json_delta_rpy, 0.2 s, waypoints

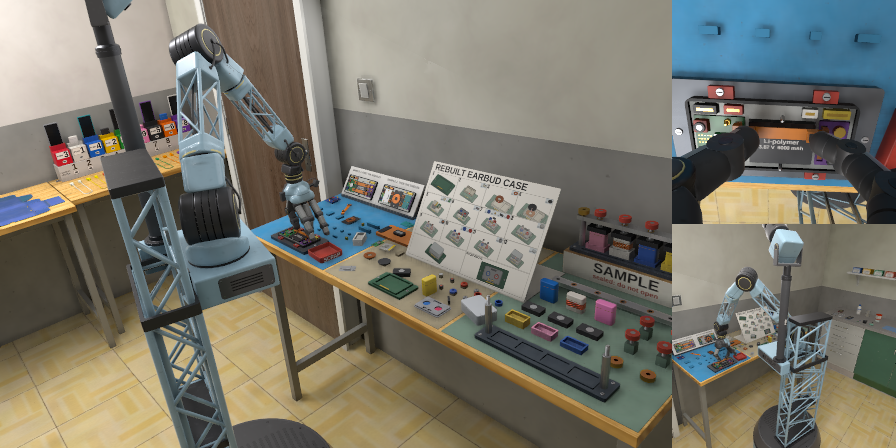R 428 404 57, 0 0 -100, 23 -97 0, 43, tips 0 -34 176, 30 105 171, 0 33 178, -30 105 171. Camera -138 -1312 851, 34 85 -41, 90 -42 -12

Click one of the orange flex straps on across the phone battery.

{"arm": {"position": {"x": -0.3, "y": -0.1, "z": -5.6}, "rotation": {"roll": -0.1, "pitch": 0.1, "yaw": 0.0}, "grip": 0.18, "thumb": {"thumb_x": 0.0, "thumb_y": 3.9, "thumb_z": -1.0}, "index": {"index_x": 0.0, "index_y": -0.1, "index_z": 0.1}, "middle": {"middle_x": 0.0, "middle_y": -6.1, "middle_z": -0.8}, "ring": {"ring_x": 0.0, "ring_y": -0.2, "ring_z": 0.1}}}
